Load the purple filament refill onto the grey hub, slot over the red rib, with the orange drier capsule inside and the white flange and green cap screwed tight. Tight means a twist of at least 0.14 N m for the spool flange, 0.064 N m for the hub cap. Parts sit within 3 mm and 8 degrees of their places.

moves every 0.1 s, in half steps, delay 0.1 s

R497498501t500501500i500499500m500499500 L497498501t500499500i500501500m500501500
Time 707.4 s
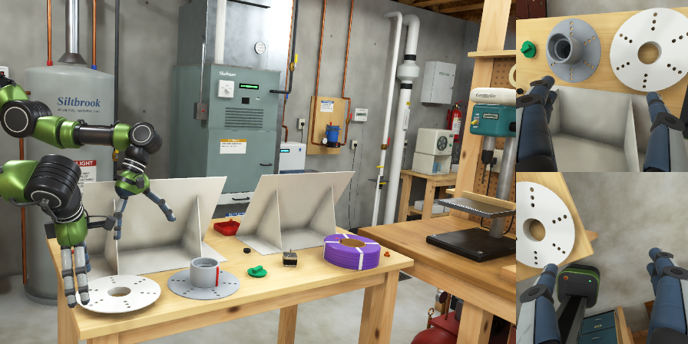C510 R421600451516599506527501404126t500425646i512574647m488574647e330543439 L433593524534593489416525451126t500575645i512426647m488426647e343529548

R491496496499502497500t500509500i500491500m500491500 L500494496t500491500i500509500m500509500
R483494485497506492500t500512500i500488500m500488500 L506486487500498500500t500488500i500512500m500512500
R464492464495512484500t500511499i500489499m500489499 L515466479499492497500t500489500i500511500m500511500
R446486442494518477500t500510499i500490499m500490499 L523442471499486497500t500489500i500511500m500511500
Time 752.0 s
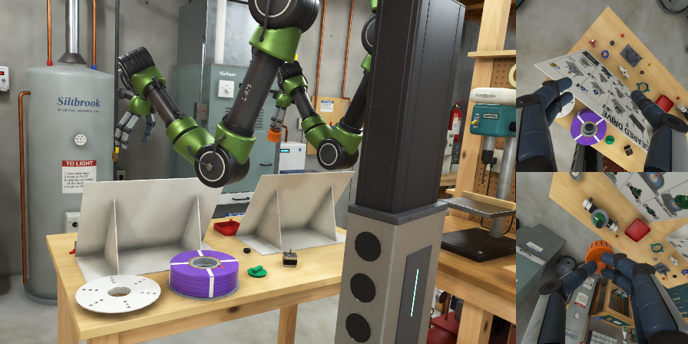C510 R524529656481594527471521407004t500485644i512507646m488505646e570542580 L417540550473594520538492592084t500551646i512450647m488450647e486543492

B464537492
B460541491
B457545490
B454548489
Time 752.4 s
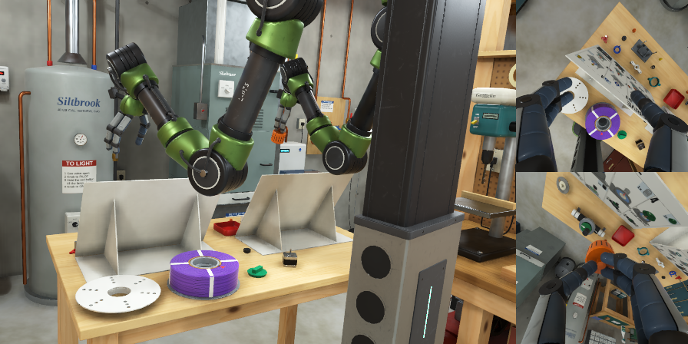C510 R527529633481594528469522407004t500485644i512507646m488505646e571542559 L418539530473594521540491591084t500551646i512450647m488450647e485543473

B452550489
B451551489
B451551489
B452550489
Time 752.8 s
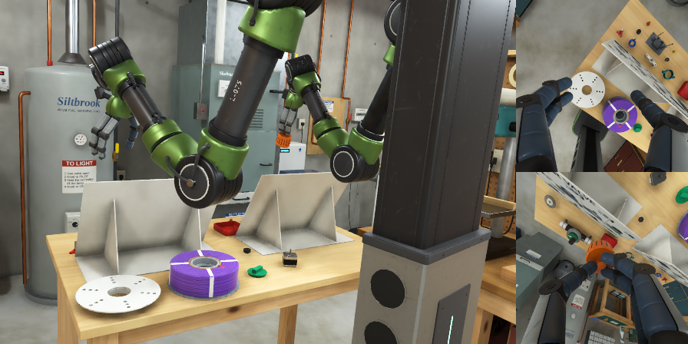C510 R530529605482594529466522408004t500485644i512507646m488505646e572542530 L417539506474594522543491590084t500551646i512450647m488450647e483543447

B455547490
B458544491
B462539491
B467534492
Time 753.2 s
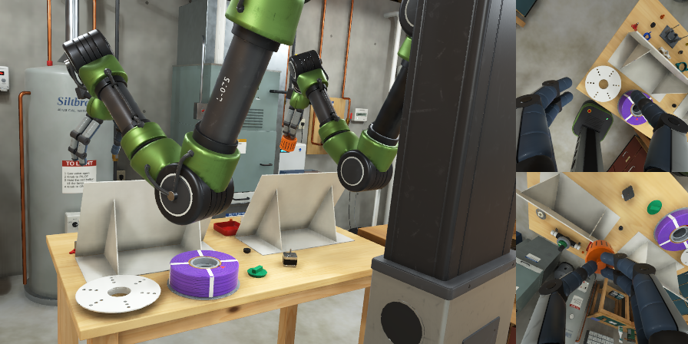C510 R531528579483594529464522409004t500485644i512507646m488505646e571542502 L416539482475594523546491588084t500551646i512450647m488450647e480543422

B473528494
Ri500494498 B479522495
B485515496
B492508498
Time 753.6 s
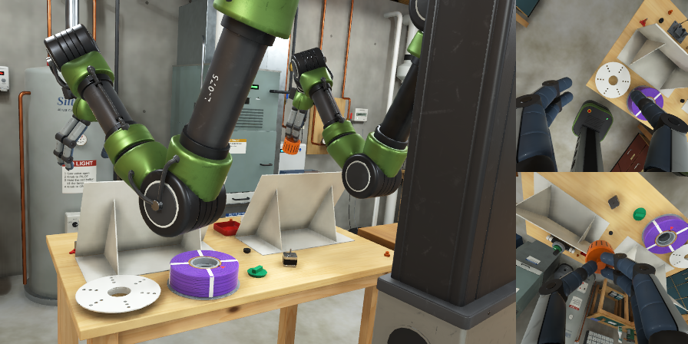C510 R532528564484594530462522410004t500485645i512506646m488505646e571542485 L415539469475594523548491587084t500551646i512450647m488450647e478542406

Rt500503500i500495498m500499500
Rt500502500i500496498
hold
hold
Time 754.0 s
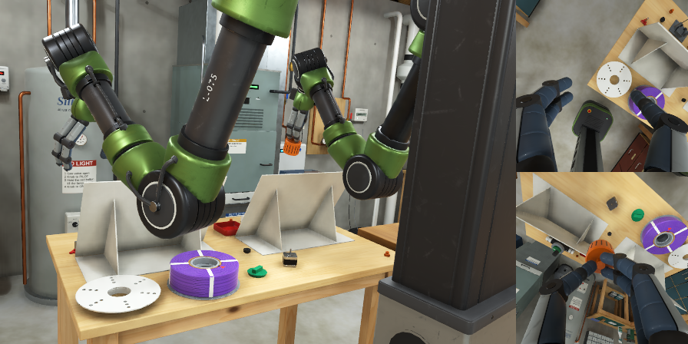C510 R532529563484594529462522410004t500484645i512506646m488505646e571542482 L415540469475594523548491587084t500551646i512450647m488450647e477542404

hold
hold
Rt500504499
Rt500505498i500495498
